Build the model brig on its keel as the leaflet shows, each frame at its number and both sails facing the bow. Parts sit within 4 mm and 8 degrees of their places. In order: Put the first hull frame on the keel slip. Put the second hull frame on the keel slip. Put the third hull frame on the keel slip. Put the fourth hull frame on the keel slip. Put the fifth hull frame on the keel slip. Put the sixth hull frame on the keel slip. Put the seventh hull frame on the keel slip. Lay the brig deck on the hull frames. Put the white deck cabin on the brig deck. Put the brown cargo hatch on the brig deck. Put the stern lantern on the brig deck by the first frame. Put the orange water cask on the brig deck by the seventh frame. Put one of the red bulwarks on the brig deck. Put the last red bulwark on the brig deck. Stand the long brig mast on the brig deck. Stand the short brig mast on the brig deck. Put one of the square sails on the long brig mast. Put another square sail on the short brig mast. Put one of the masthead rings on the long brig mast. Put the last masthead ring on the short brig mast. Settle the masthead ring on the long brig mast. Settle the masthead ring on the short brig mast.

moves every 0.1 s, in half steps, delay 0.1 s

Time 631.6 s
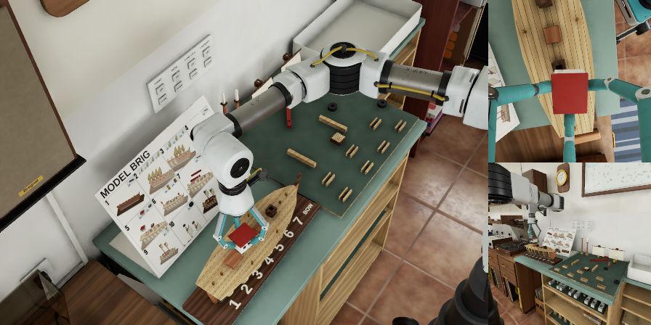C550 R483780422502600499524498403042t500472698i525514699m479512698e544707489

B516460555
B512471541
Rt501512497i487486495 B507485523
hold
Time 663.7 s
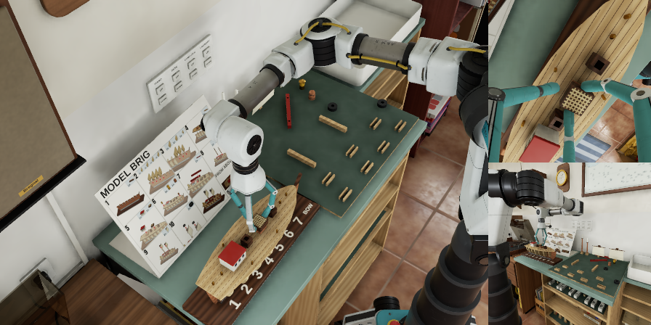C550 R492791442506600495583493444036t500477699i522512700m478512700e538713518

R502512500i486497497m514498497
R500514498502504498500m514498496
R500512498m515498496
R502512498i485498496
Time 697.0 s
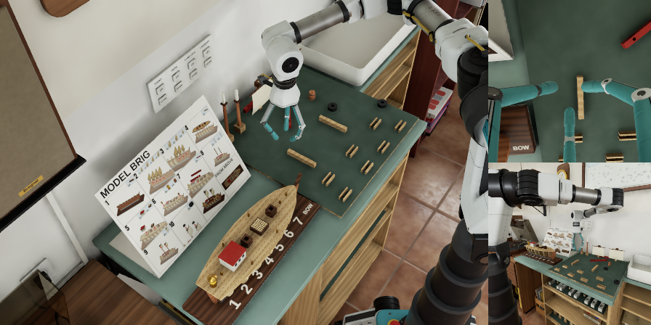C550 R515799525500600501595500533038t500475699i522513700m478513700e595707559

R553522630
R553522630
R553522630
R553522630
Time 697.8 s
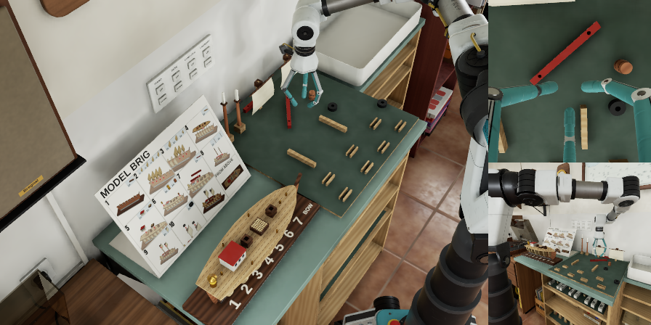C550 R533808570500600500595500533038t500475699i522513700m478513700e617702562

R545518597
R537514574
R524506545
hold
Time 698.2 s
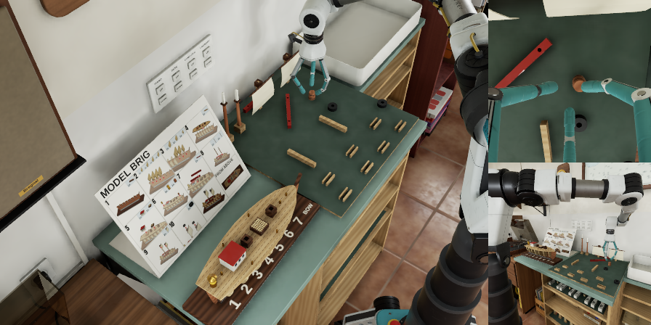C550 R540811585500600500595500533038t500475699i522513700m478513700e619701562

R504498504
hold
hold
hold
hold
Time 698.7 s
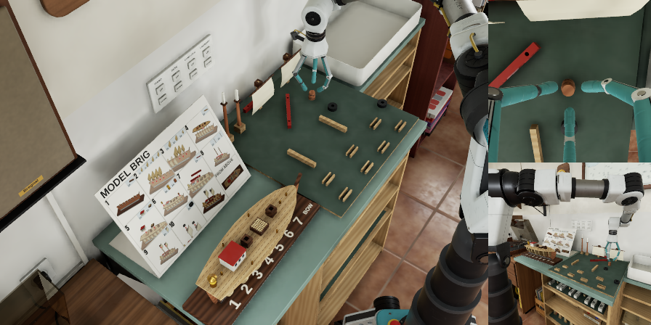C550 R541812588500600501595500533038t500475699i522513700m478513700e619701562

hold
R501496494
hold
hold
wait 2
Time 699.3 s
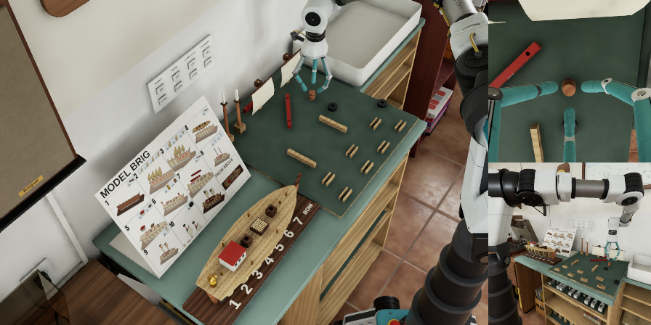C550 R541812588500600501595500533038t500475699i522513700m478513700e619701562

R502504496498500500500
R500514496
R502528496
R502538498
R502536498
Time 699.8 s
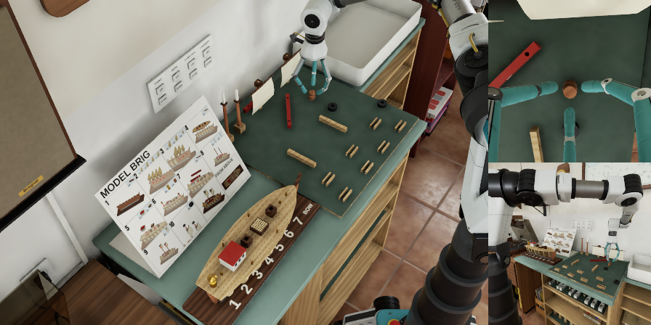C550 R541815588500600500595500533038t500475699i522513700m478513700e618702562

R502528498
hold
hold
R502500496
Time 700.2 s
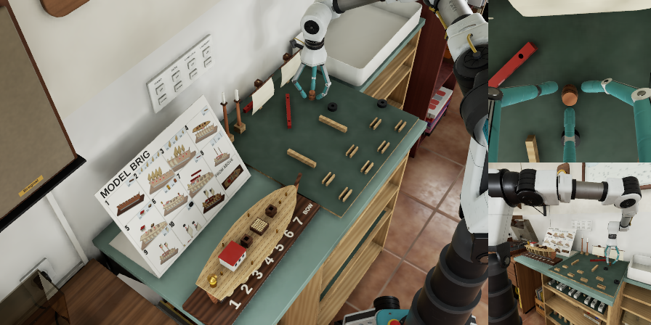C550 R540819588500600500595500533038t500475699i522513700m478513700e616703562

R502498496t500502500i497498500m503499500
Rt500508500i493496500m507496500
Rt500501500i498499500m502499500
Rt500506498i492495497m508495497
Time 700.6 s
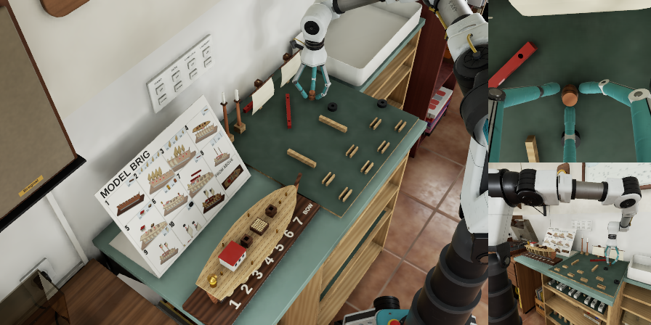C550 R541820588500600500595500533027t500480699i517510700m483510700e616703562

Rt500504500i496498500m503498500
Rt500503501m503498501
Rt500499500i499500500m501500500
Rt500504498i493495497m508495497
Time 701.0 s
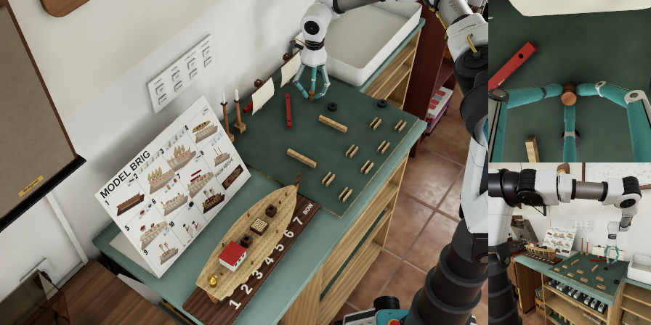C550 R540819588500600500595500533022t500482700i514508700m486508700e616703562

Rt500510496i486492494m514492494
Rt500511496i486492494m514492494
hold
R502492496
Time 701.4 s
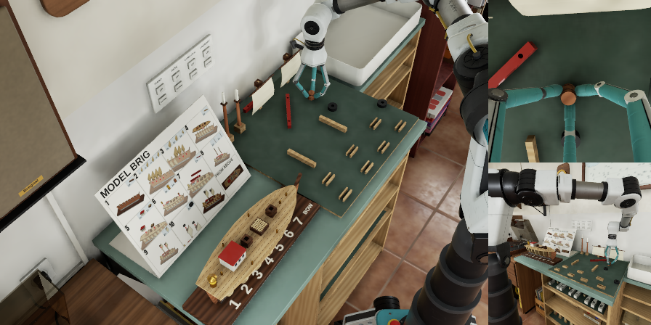C550 R541820588500600500595500533018t500483698i513507698m488508698e616703562

R502486496
R502478498
R502472498
R500468498
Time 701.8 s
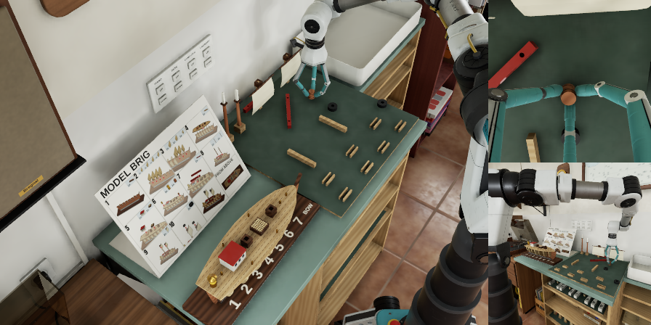C550 R541818588500600500595500533018t500483698i513507698m488508698e616703562

R500468496
R500476496
hold
hold
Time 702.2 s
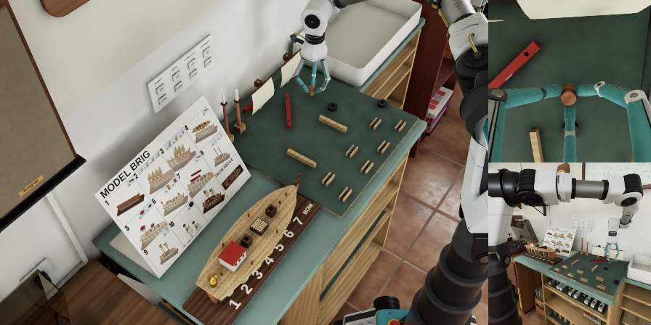C550 R541814588500600500595500533018t500483698i513507698m488508698e618702562

R502496498
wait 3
R497490474i486493495m512491495
R493482447
R485470412
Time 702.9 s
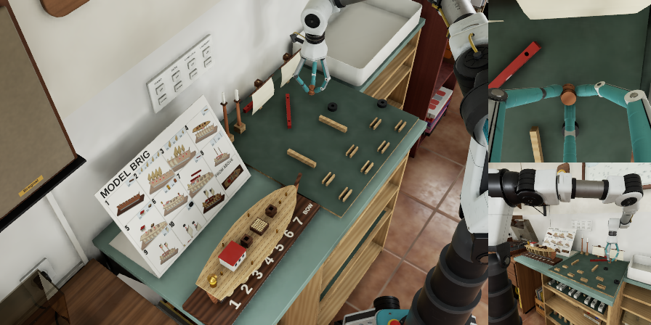C550 R540813586500600500595500532018t500483698i512507698m488507698e618701562

R481464388
R477458371
R475456365
R475456363
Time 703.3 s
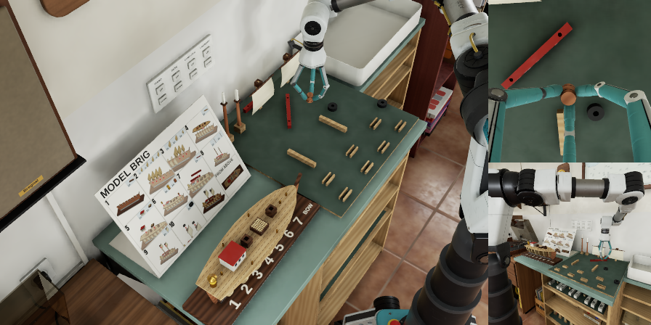C550 R537809572500600500595500533018t500483698i512507698m487507698e620700562

R474456361
R472456361
R472460361
R472464361
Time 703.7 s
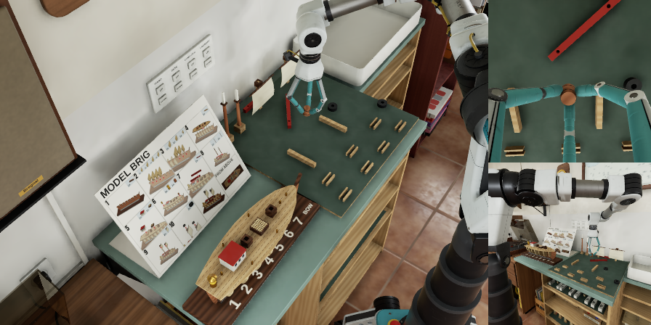C550 R533802549500600500595500533018t500483698i512507698m487507698e617701562

R472468359i487492495m513492495
R470468360
R466466360e417514490
R463462362e409508485
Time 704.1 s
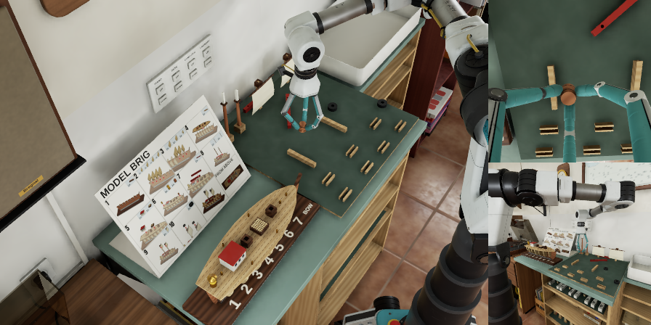C550 R527796524500600500595500533018t500483698i512507698m488507698e604706561

R463460364
R463460364
R465464362
R466470360
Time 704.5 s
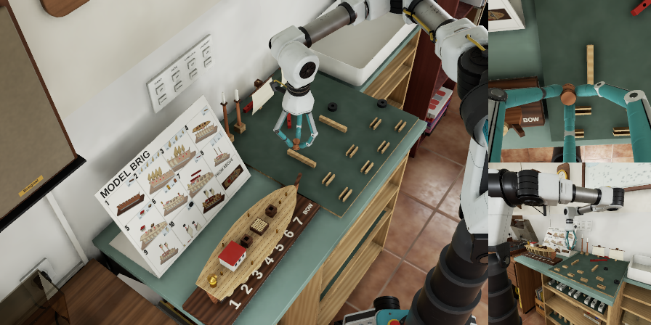C550 R521790502500600500595500533018t500483698i512507698m488507698e586707557

R468476360
R471486363500498498500
R475492371e397514440
R481500392e417508448
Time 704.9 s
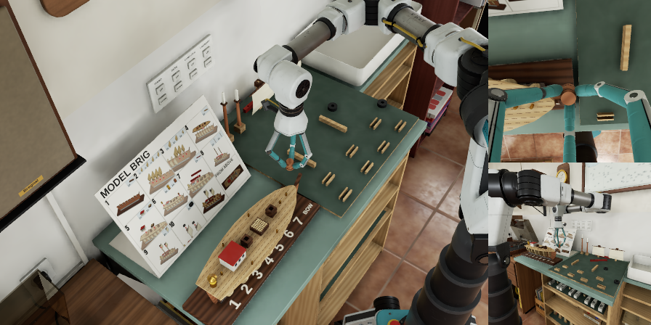C550 R516787482501600500594499533018t500483698i512507698m488507698e572709550

R488502416
R495504449
hold
hold
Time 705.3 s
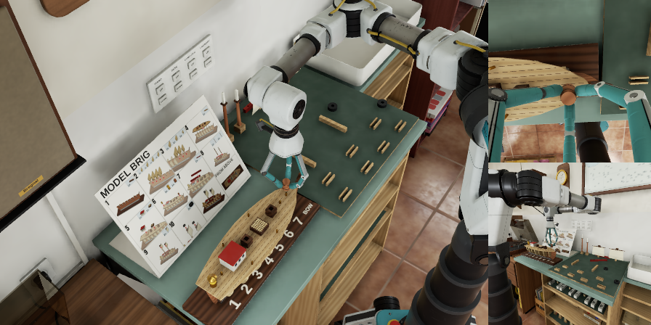C550 R513788467501600501594498533018t500483698i512507698m488507698e559711542

R502498496500500502500
hold
hold
hold
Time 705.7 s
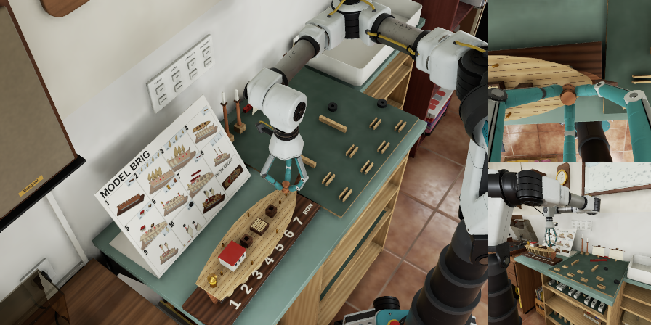C550 R513788466501600500594499533018t500483698i512507698m488507698e559711541

hold
hold
R502498500
hold
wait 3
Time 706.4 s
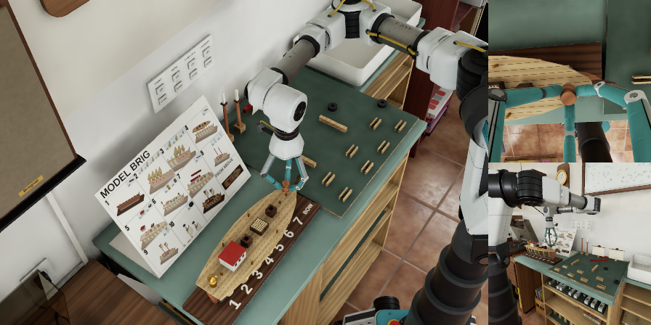C550 R513788467501600500594499533018t500483698i512507698m488507698e559711541

R504502496502502500500
R504508496
R506512497
R504512496
R502510498
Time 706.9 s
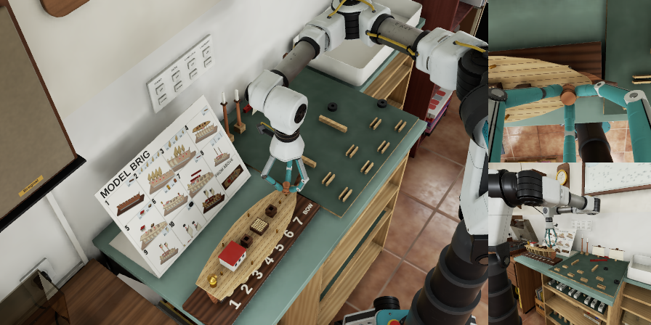C550 R513789466501600501595499533018t500483698i512507698m488507698e559711541

R502510498
R502512498
R502514498
R502514498
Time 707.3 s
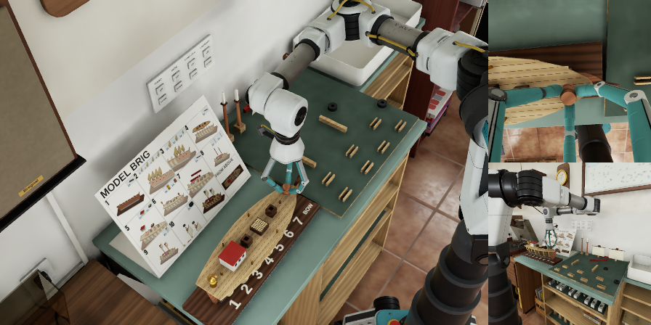C550 R514792467501600501595499532018t500483698i512507698m488507698e559712541

R502512498
R502510496
R502508496
hold
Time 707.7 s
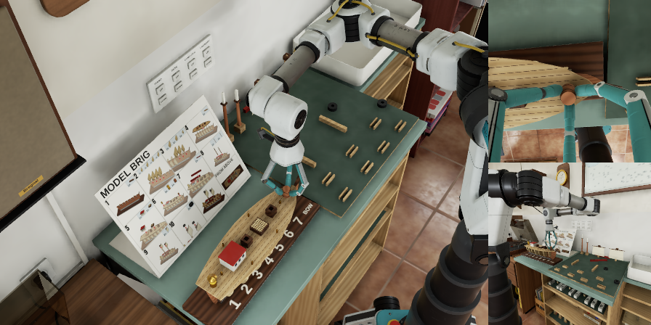C550 R514794467501600501595499532018t500483698i512507698m488507698e559713541

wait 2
Rt500507498i490493496m510494496
R502498498t500502500i497498499m503498499
Rt500499500i501500500m499500500
Rt500499500i501501500m499501500
Rt500499500i501501500m499501500
Rt500498500i502501500m498501500
Rt500497500i502501500m498501500
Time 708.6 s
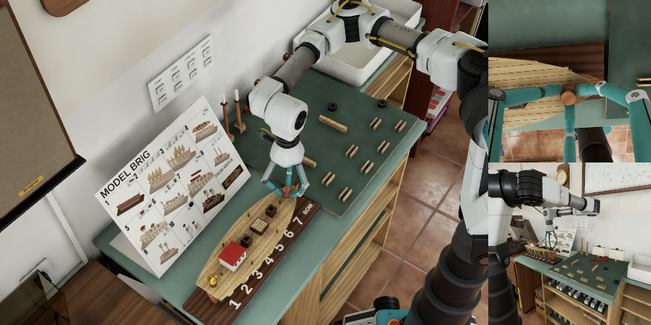C550 R514794466501600501595499532025t500479698i516509698m485509698e559713541

Ri502501500m498501500
Ri504502500m496502500
Rt500499501i504502501m496502501
Ri503502501
Rt500499501m498501501
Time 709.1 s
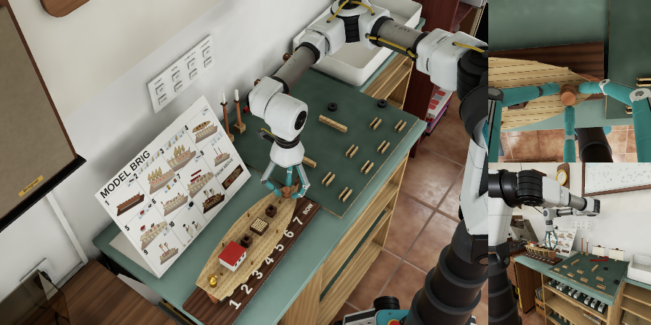C550 R514794466501600501595499532034t500476700i520512699m480512700e559713541

Ri501501500
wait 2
R502478498
R502462498
R502456500
R502462502m501500500
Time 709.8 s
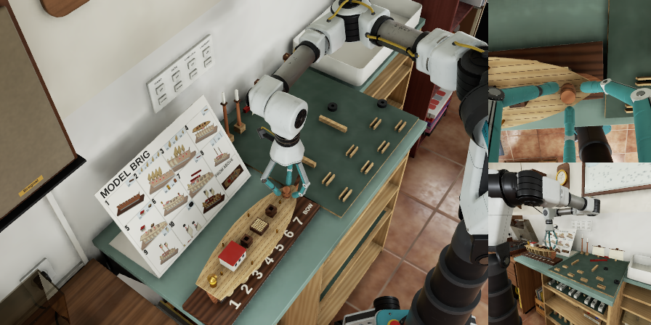C550 R514792467500600501595499532035t500476700i521512699m480512700e559713541

R502470518t500501500i499500500
R502476538
R507482571500502500500
R510490598500504500500
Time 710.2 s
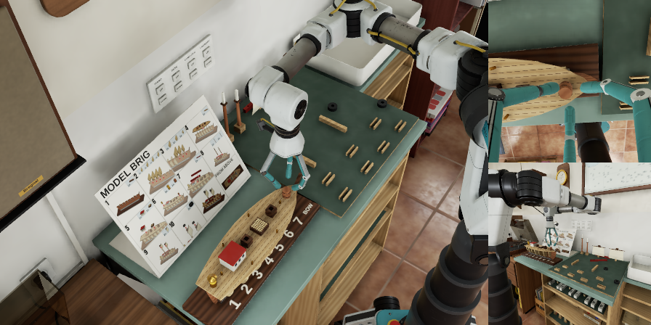C550 R513787469500600501595499532033t500477699i520512699m481512700e561711543

R512502620500508500500
R513512630500510500500
R515522634500512500500
R517528632500514500500
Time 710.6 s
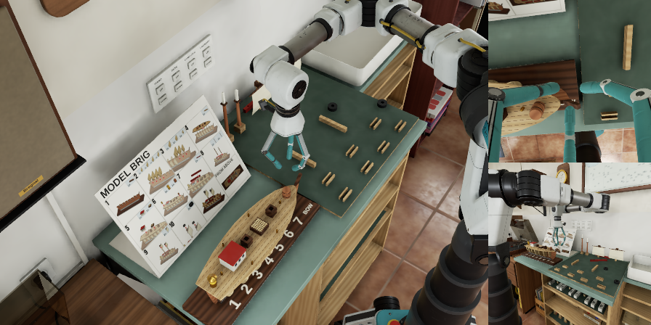C550 R515787489501600501596499528033t500477699i520512699m481512700e578709553

R517534632500514500500
R517540630502516500500
R515542630502516500500
R515544628502516500500
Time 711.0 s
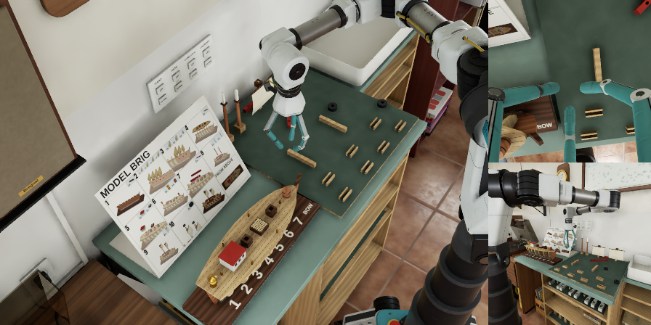C550 R517793511501600500598499520033t500477699i520512699m481512700e592708559

R513544630500516502500
R512546628500516502500
R509546630500516502500
R505546629502516502500
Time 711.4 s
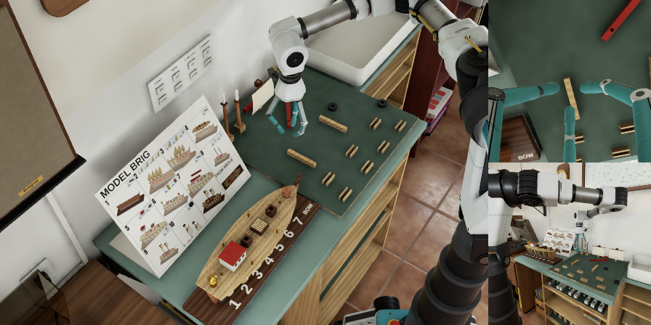C550 R519801533501600500599499511033t500477699i520512699m481512700e601707561

R505546631502514500500
R505542629502514500500
R508538623500512502500e504498502
R511534616500510502500
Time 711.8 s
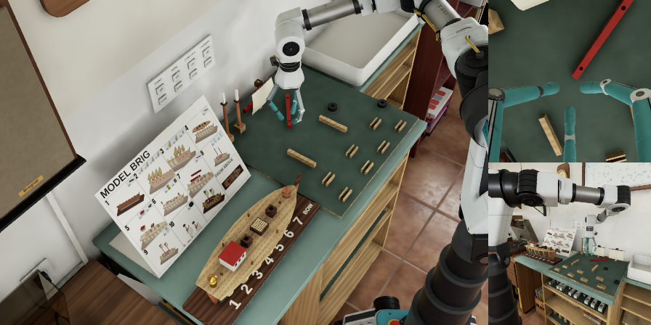C550 R519808552501600500600499504033t500477699i520512699m481512700e603707561

R513528596502506502500
R513520574
R510512541
R508504519
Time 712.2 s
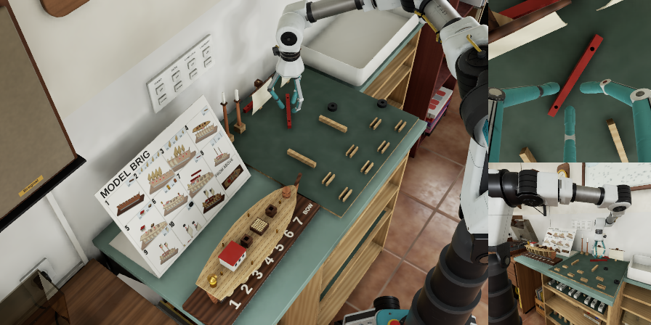C550 R521814570500600500600500500033t500477699i520512699m481512700e604707561

hold
hold
hold
hold
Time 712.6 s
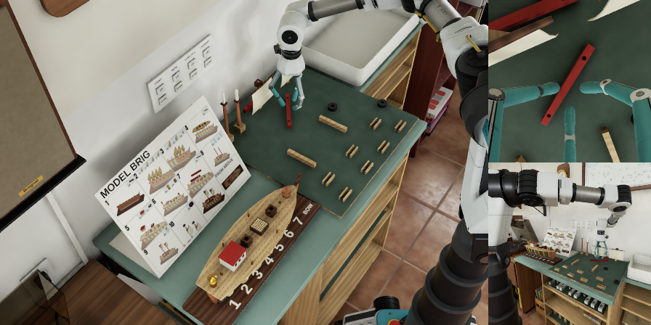C550 R522815572500600500600500500033t500477699i520512699m481512700e604707561

hold
R500496496
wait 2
R498504496500502500500
R499514494
R499526494
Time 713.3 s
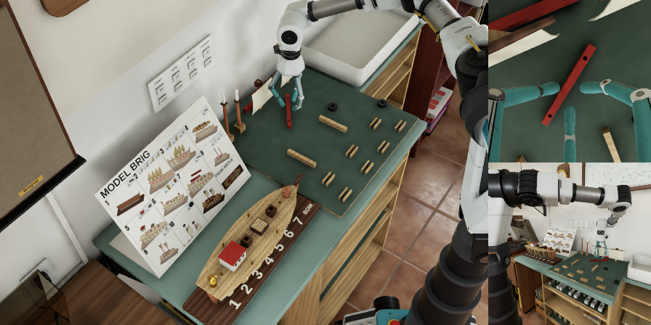C550 R521815571500600500600500499033t500477699i520512699m481512700e603708561

R500530496
R502528496
R502522496
hold
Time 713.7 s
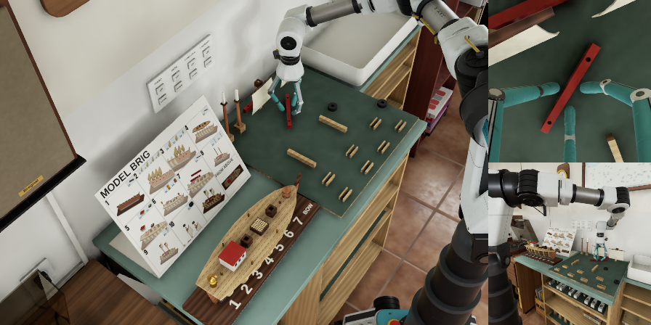C550 R521820571500600500600500499033t500477699i520512699m481512700e602709560

R502504498
hold
Rt500503500i498499500m502498500
Rt500505500i496497500m504497500
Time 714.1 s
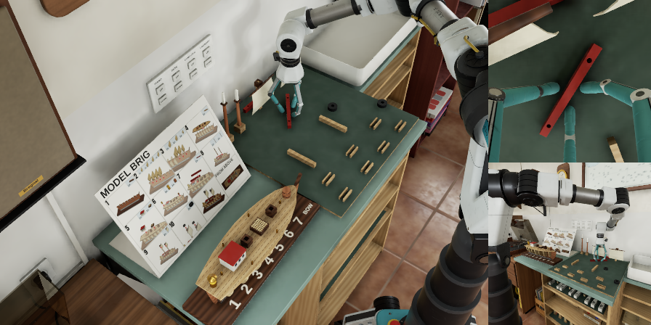C550 R521821571500600500600500499032t500478699i519512699m481511700e601709560

Rt500505500m504497500
Rt500505500i496498500m505498500
Rt500505500i496498500m505498500
Rt500505500i496498500m504497500
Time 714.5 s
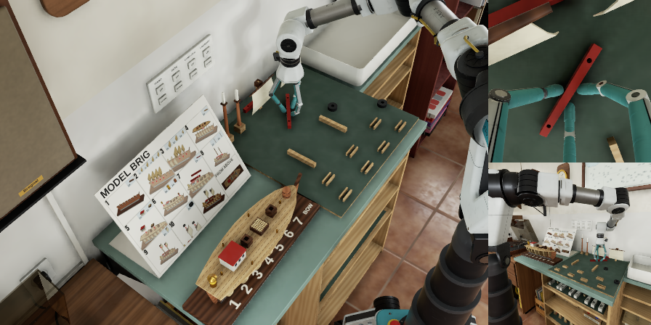C550 R521821571500600500600500499020t500484700i515509699m486508700e601709560

Rt500501500i496498500m504497500
Ri496497500m500499500
Ri496497500
Ri496497500
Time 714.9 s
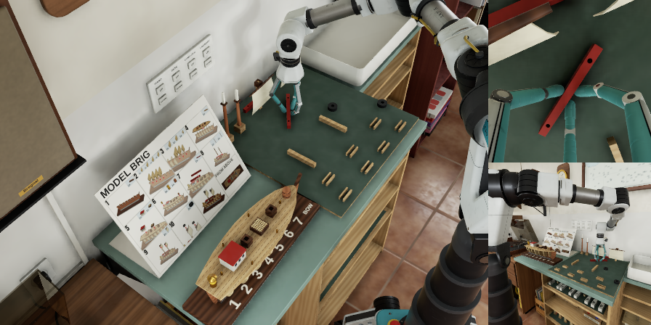C550 R521821571500600500600500499015t500484700i510507700m488507700e601709560

Rt500501500i495496500
Ri499498499
Rt500507498i494495497m507495497
Rt500513495i489492494m514492494
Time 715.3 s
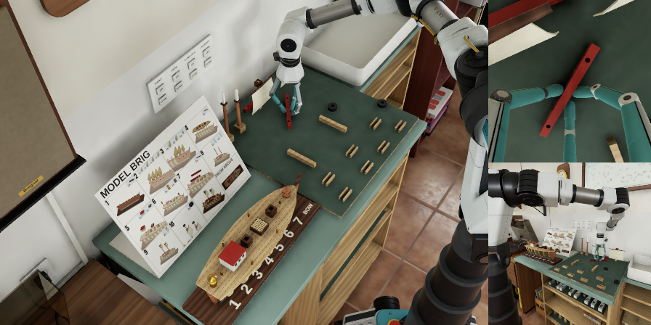C550 R521821571500600500600500499013t500484700i508506699m489507699e601709560

Rt500517494i484489493m517490493
R502492496t500516494i488488494m511491495
R502486496m508490496
R502478496t500514495i490487494
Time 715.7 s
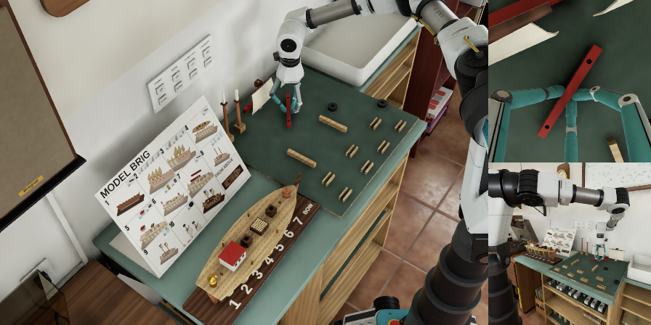C550 R521821571500600500600500499007t500486699i504506698m495506698e602709560

R502472498m507489496
R502468498
R502468498i491486494
R500476496498500500500
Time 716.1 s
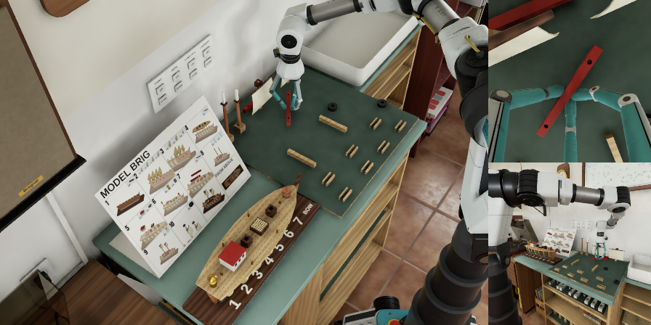C550 R521817571500600500600500499007t500486699i504505698m494505698e603708561

hold
Ri492486495m506489497
hold
hold
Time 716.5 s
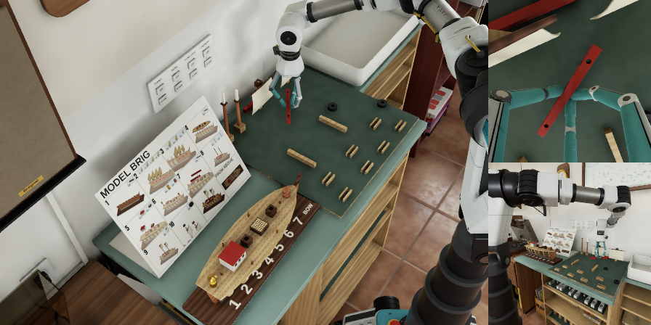C550 R521815571500600499600500499006t500485699i504504698m494504698e603708561

R494490475
R485482450500504500500t500516495i493486495m505490497
R472472415502508502500
R466464392502512502500
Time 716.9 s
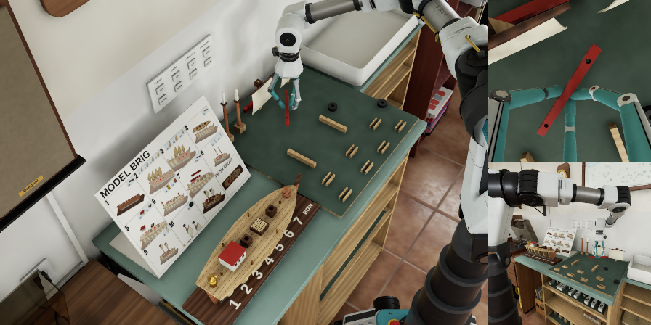C550 R519814567500600499600500498006t500485699i504504698m494504698e603708561

R462458374500514502500t500517494i494486495m504490497
R459456367500514500500
R459456363500516500500
R459458363500518500500m503489497
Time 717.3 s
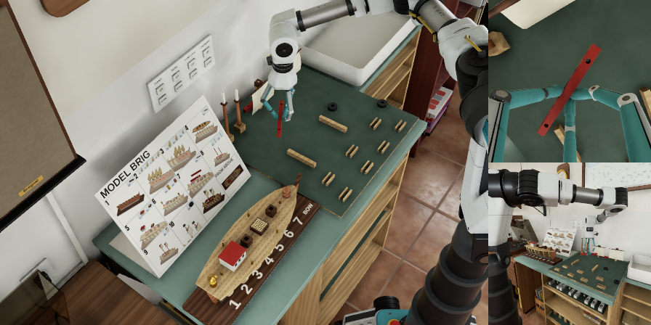C550 R513808547499600500600501490006t500485699i504504698m494504698e599708560

R461458362500518502500
R463462362500520502500e437502482
R464468360500520502500
R462470360500520502500
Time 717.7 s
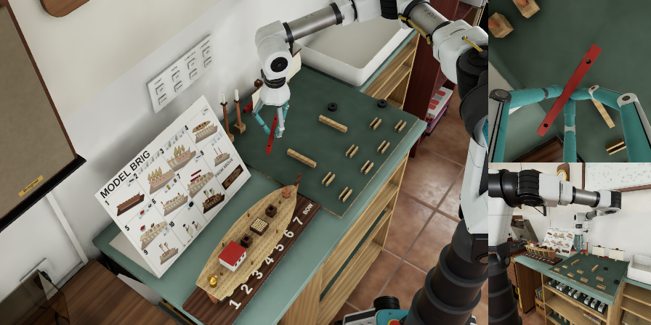C550 R505801522498600500598502478006t500484699i504504698m494504698e587709557

R462474360500520500500
R462472360500520502500
R464466360500522502500
R464464360500522502500
